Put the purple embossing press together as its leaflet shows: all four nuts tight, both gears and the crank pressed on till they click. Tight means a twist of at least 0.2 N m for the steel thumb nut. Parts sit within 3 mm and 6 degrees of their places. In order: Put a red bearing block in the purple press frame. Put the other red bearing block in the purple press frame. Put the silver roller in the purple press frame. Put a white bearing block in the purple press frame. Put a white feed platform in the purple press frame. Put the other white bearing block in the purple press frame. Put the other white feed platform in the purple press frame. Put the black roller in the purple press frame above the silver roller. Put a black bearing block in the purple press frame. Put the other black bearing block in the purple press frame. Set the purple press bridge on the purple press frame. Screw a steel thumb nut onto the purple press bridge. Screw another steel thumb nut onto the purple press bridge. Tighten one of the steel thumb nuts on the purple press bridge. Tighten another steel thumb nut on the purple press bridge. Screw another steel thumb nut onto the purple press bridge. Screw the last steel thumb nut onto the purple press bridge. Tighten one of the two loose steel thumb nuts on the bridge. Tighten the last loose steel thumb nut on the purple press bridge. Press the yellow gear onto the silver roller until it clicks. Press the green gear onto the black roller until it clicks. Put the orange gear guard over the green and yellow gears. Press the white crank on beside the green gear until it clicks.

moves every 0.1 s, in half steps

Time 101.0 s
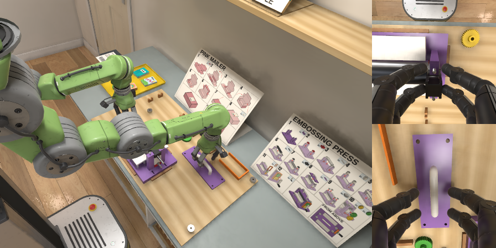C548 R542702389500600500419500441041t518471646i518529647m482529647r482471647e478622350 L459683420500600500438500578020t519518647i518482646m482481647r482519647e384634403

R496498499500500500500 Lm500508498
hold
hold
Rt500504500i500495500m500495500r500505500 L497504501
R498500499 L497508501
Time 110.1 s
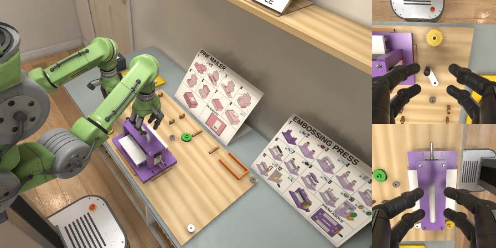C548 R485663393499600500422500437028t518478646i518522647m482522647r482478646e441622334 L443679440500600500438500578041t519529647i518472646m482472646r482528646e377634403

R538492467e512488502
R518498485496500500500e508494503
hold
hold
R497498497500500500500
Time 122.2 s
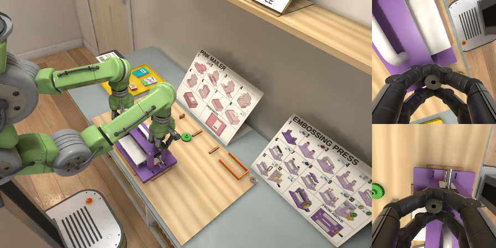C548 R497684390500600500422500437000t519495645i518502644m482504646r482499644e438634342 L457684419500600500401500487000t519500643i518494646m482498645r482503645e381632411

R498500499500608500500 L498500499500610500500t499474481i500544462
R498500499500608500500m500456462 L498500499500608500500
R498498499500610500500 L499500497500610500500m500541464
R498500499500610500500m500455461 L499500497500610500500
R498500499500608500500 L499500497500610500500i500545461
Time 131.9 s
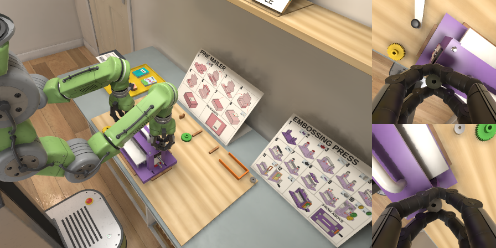C548 R497684390500600500600500508000t520501642i518507648m482507648r482500643e441646344 L457684419500600500590500457000t519503645i518494646m482495645r482504646e384646412

R498498499500524500500 L498498499500524500500
Rt498524483i500455462m500454461r500536470 Lt500472480i500543465m500539469r500459467
Rt498519489i500461472m500460471r500530479 Lt500477485i500537474m500533477r500465475
R496498500500498500500t499517490i500463474m500463473r500528481 Lt500478486i500535476m500531479r500467477
R496498500500496500500t499511494i500472482m500472481r500520488 L498498499500496500500t499485491i500526484m500523486r500476485
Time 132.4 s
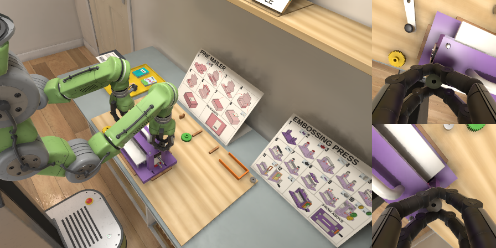C548 R497684390500600500600500498000t520500643i518508648m482508648r482500643e441647344 L457684419500600500585500448000t519503645i518494647m482495645r482504646e384646412

R496500499500486500500t499497500i500491493m500490493r500501498 L498498499500488500500t499499498i500508495m500505497r500494496
R498500499500450500500t499487503i500505498m500505498r500488503 L498498499500452500500t499510501i500494499m500493501r500508500
R498498499500414500500t499486504i500508500m500506499r500487503 L498498499501414498500t500510501i500492500m500492501r500509501
R496498499500394500500r500489503 L496498500501394498500
R496498499500390500500t500495502r500493502 L496498499500392500500t500503501i500494501m500496501r500505501
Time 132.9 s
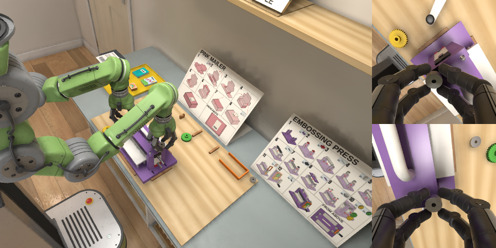C548 R497684390500600500586500551010t519487646i518513646m482513647r482488646e440645344 L457684419500600500600500500010t519514646i518488646m482488646r482512646e383644412

R496498499500390500500t500499500i500501500r500497501 L498500499500392500500i500498501e500492500
R498498499500392500500r500499500 L498500499500392500500r500501500
R499500502500392500500 L498498499500390500500
R497500501500392500500 L498500499500392500500
R498498499501392498500 L497500501500392500500
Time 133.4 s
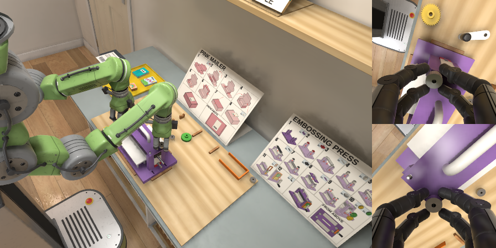C548 R497684390500600500493500600012t519486646i518514646m482514647r482485646e440641344 L457684419500600500545500589013t519514647i518486647m482486647r482514647e383641412

R498498499500390500500 L496498499500392500500
R498498499500390500500 L496498499500392500500
R498498499500392500500 L498500499500392500500e500492500
R499498497500392500500 L500498500500392500500
R498500499500390500500 L500498500500390500500
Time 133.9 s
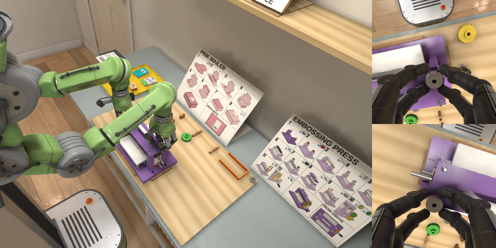C548 R497684390500600499411500546012t519486646i518514646m482514647r482485646e439637343 L457684419499600500448500586013t519514647i518486647m482486647r482514647e382637412

R498500499502390501500 L498500499500390500500
R496498499500392500500 L496498499501392498500
R498498499501392498500 L496498499501392498500
R496498499501390498500 L498498499500392500500
R498498499500390500500 L497500501500390500500
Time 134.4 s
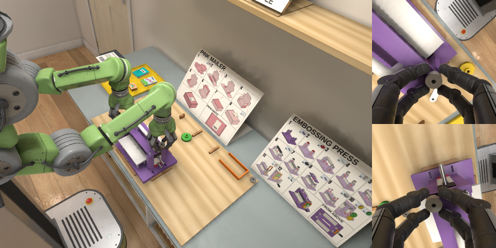C548 R497684390500600500414500450012t519486646i518514646m482514647r482485646e438633342 L457684419500600500400500502013t519514647i518486647m482486647r482514647e381632411

R498500499500392500500e502492501 L498500499500390500500e498490499
R500498500500392500500 L498498499500392500500
R498498499500390500500 L498498499500392500500
R498498499500390500500 L498500499500390500500
R496498499502390501500 L498498499501392498500
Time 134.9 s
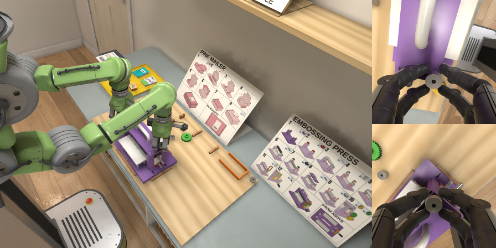C548 R497684390500600500497500400012t519486646i518514646m482514647r482485646e438630342 L457684419500600499445499416013t519514647i518486647m482486647r482514647e381628411

R498498499503390499500 L498498499501392498500
R498498499501392498500 L498500499500392500500
R498498499500392500500e500494500 L498498499500390500500e500490500
R498500499500398500500 L498498499500398500500
R500500500500436500500 L498498499500436500500
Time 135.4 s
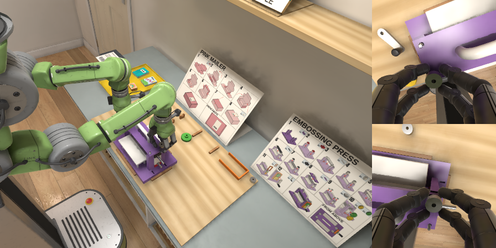C548 R497684390500600500580500440012t519486646i518514646m482514647r482485646e438627342 L457684419500600499536499407013t519514647i518486647m482486647r482514647e380624411

R498498499500476500500e500484500 Le500506500
hold
L498500499500500500500
hold
Rt500502500i500497500m500497500r500503500 Lt500497500i500504500m500503500r500497500
Rt500505500i500495500m500494500r500505500 Lt500495500i500506500m500505500r500495500
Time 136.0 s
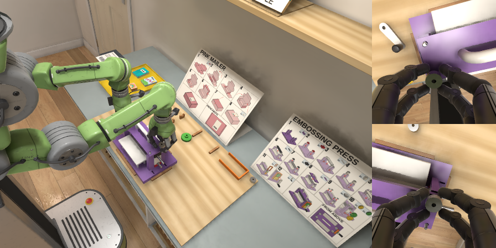C548 R497684390500600500582500443012t519486646i518514646m482514647r482485646e437625342 L457684419500600499540499408013t519514647i518486647m482486647r482514647e380625411

Lt500495500i500506500m500505500r500495500
Rt500505500i500495500m500494500r500505500 Lt500495500i500506500m500505500r500495500
Rt500504500i500495500m500494500r500505500 Lt500495500i500506500m500505500r500495500
Rt500505500i500495500r500505500 Lt500495500i500502499m500505500r500495500
Rt500506497i500491496m500490495r500509496 Lt500490495i500516492m500514493r500486493
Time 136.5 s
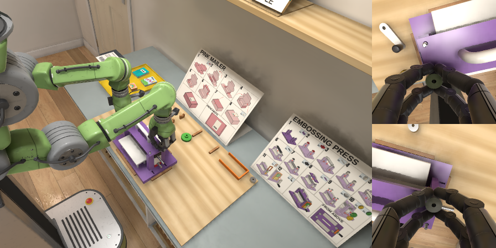C548 R497684390500600500582500443000t519493647i518507647m482507648r482492647e437625342 L457684419500600499540499408000t519507647i518492648m482493647r482508647e380625411

Rt500520489i500472483m500470482r500528483 Lt500479488i500531481m500529482r500471482
Rt500531479i500458467m500457465r500542467 Lt500474484i500538474m500536475r500464475
Rt499533476i500455461m500454460r500545462 Lt500475484i500538473m500535475
R498498499500508500500i500455462 L498498499501508498500i500536475m500534477
R498498499500546500500m500456461r500544463 L498498499501544498500t499476485r500466477
